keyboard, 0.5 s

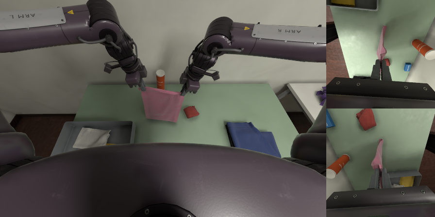R 101 452 329, -20 98 0, 0 0 -100, 6. L -94 414 330, 20 98 0, 0 0 100, 3. Base. Head 0 62. Camera 842, 0 89 47, 100 0 0

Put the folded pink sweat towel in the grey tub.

R> a1 f15 x2 L> d2 s1 x3
